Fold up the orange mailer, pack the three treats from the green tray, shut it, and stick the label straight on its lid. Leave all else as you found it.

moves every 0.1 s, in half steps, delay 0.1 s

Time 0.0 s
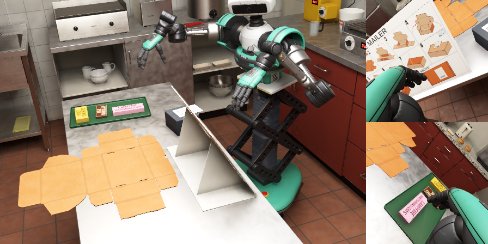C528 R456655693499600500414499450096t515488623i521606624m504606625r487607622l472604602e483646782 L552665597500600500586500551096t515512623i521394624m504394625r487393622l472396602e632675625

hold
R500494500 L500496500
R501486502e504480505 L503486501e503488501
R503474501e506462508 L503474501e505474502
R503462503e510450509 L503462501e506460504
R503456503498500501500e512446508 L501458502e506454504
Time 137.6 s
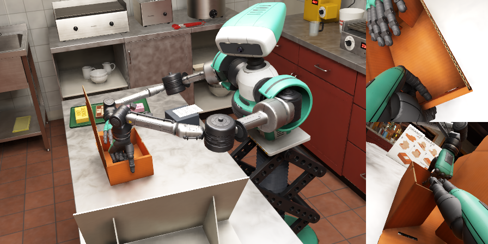C528 R427708591521583448515445418028t551606574i527643597m504654602r482645597l460623585e478678680 L443700541521591464546458422002t516465623i516441624m507456564r490457557l478458552e519653515

R500536500t500497505 Lt500492498i501509497
R499528503l499498501 Lt501490497i502511496
R499518503 Lt501489497i502512496
R499508503l499498501 Lt501486495i502515494
R499502503t500498502l500499501 L496504500503500501500t501485495i502515494
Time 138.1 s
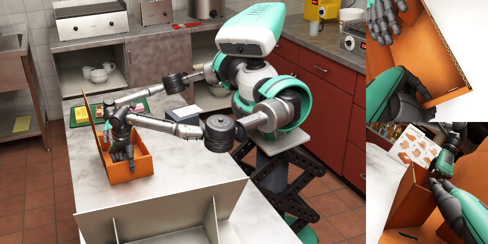C528 R427707592521584449514446417029t551604576i527643597m504654602r482645597l460621585e479678680 L443700541521591464546459421001t516464623i516442624m507455563r490457556l478458551e520653515

R499502503t500499502 L498502496514500507500t501483494i503516494
L500500496517500510500t502482493i503517493m500500501r500500501
R502504499t500500501 L500502496505500502500t502480492m500501501l501500501
Rt499500500l500500501 L500504500491500495500t502478491
Rt500500499 L497506503485498491500t503477491i503516493
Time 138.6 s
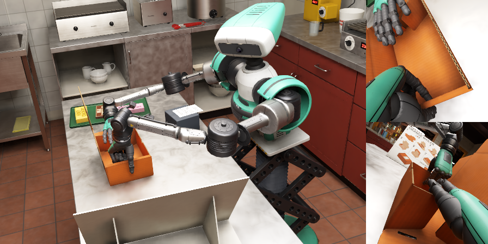C528 R427707592522583449514446417030t551603578i527643597m504654602r482645597l460621586e479678681 L442700541517594470547465419000t516465623i516445623m507455563r490457556l478458552e522655512

Rt502500499l501500501 L497506503485498491500t503476490i503517492
Rt501501498l501501500 L499506503490500493500i504519491
Rt500501498l501501499 Li504521491
Rt500501498 Lt503475489i504522490l500500499
Rt501501498l501497503 Lt504474488i505523489r500500499
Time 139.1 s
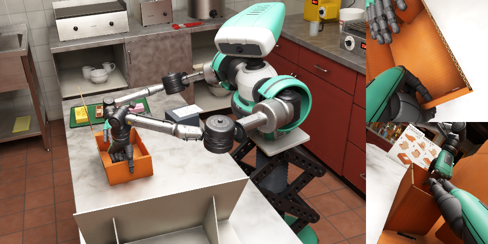C528 R427706592521583449514446417029t550605576i527643597m504654602r482645597l460623586e479678681 L442700541521591465546459421000t516465623i516444623m507456564r490457557l478458552e520654515

Rt504500499l500501498
Rt504499499 Lt504474488m500499499
Rt503499500 L499508503
Rl499503496 L499514503
L499520503
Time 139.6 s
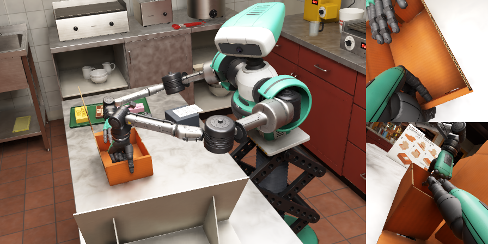C528 R427706592521583449514446417029t555604574i527643597m504654602r482645597l461622587e479677681 L442700541521591465546460421000t516465622i516444623m507455563r490457556l478458551e520654515

Rt501500500l499502496 L498524501
Rl500502496 L500528500i504521490
Rl500502496 L500530500t503472489i504522489
R499508498t501499500l500502496 L500530500
Rl500501496 L500532500
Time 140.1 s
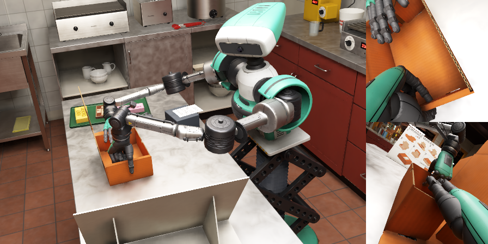C528 R427706592521583449514446417030t556604574i527643597m504654602r482645597l460623585e479677681 L442701541520592465546460421001t516467623i517446622m507455563r490457556l478458551e520654515

Rt500499500
Rt500500501 L502530499
Rt503499500l500500499
Rt502499500l500501500
Rt499501500 L502530499
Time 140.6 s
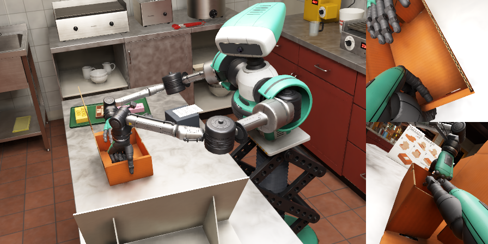C528 R427707592522583449514446417030t558603574i527643597m504654602r482645597l460624582e479678681 L442701541519592466546461421001t515467623i518447622m507455563r490457556l478458551e520654515

Rt499500500l500500501 L502532499
Rt499501500l500499502 L502530499493500494500t503473490i503519491
Rt498501500 L504522498504500500500t502480493i501513495
Rl500499502 L503510497516500506500t502484495i501509497
Rl500498503 L502500495523500512500t502487497i501505499
Rt499500501 L503488492526498515500t502488498i500501500
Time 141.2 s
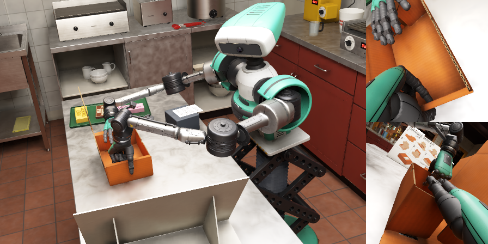C528 R427707592522583449514446417029t556604574i527643597m504654602r482645597l460624583e479678681 L442701542516594472547467418001t514468623i517448622m507455563r490456556l478458551e522656512

Rl500498503 L503482492531498517500t502489498i500499501
L503480492534498518500t502490497i500499500
Rt501499500 L501484493534498518500i500499500
Rl499500500 L501486493532498519500t502487497i500499500
Rt501500500l500499500 L500490496532498519500t502486497e536524473
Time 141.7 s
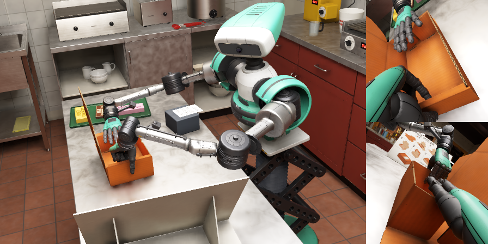C528 R427707592521583449514446417030t555604575i527643597m504654602r482645597l460622586e479678681 L442698541502600497550496413011t514475625i517445623m507453564r490457556l478458551e530662503

Rt499500500 L500494496534498518500i499500500m500502499
Rt499501500l500501499 L500496496535500520500
Rl500501499 L502498495535500520500i500501500
L502498495532498519500
Rl500500499 L501500497531500517500r499500501
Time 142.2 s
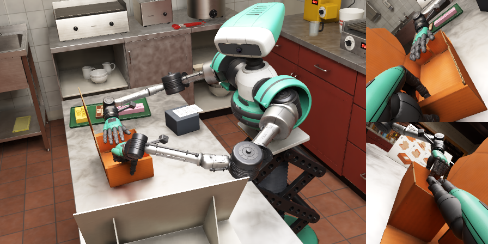C528 R427707592521583449514446417029t555604574i527643597m504654602r482645597l460623585e479678681 L442696541486596525548529417015t514478626i516442624m507454564r490457556l478458551e539670498

Rt501499500l500499500 L499500498520500511500t501488497i501505498l500500501
Rl500500501
Rl500499502 L499500503503500501500
Rt501500500l500499501
Rt500500501
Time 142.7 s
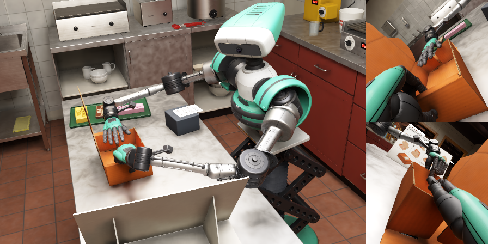C528 R427707592522583449514446417030t555604574i527643597m504654602r482645597l460623585e479678681 L442695541478590538545544423009t514472625i516441624m507455564r489457557l478458552e543675497

Rl500500499 Lt500489497i500506498
L499506503t501486497i501508498
Rt501499500l500501499 L499512503i501508497r500500499l501500499
L501516502m500500499
Rt500500499 L501516502
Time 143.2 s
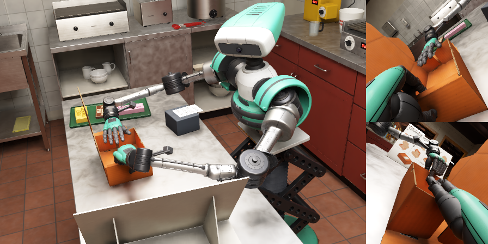C528 R427707592522583449514446417030t556604575i527643597m504654602r482645597l460622585e479678681 L442696541478590539545545423007t514471625i516443624m507455564r489457557l478458552e543675497

Rl501499501 L501522502t501487496
Rt502500500 L501526502
Rl501499502 L499532503
Rl500501500 L499536503498500496500
Rt499500500 L497540503492500491500t502489497
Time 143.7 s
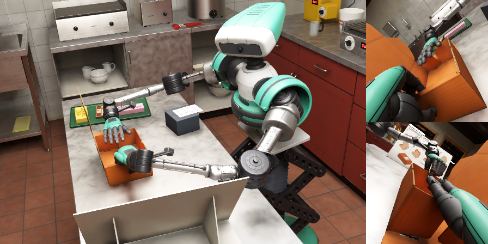C528 R427707592522583449514446417030t557604574i527643597m504654602r482645597l461622586e479678681 L442697541476589539545545423005t514469624i517445623m507453564r490457556l478458551e543676497

L498544505483500486500
Rt498500500l500498502 L496546506477500482500
L496550506476502480500i500504499
Rt499500501 L498552505
Rt501500501l500500499 L499554503493500488500t501489497
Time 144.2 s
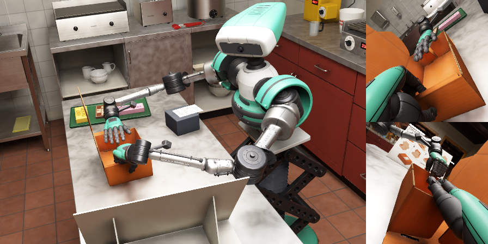C528 R427706592522583449514446417029t554604574i527643597m504654602r482645597l461622587e479678680 L442697541482595526548531418004t515469624i517446623m507454560r490457556l478458551e540672498

Rl500501499
Rl499502498
Rt501499500
Rt501499500l500501499 L501554502499502492500
Rl500499500
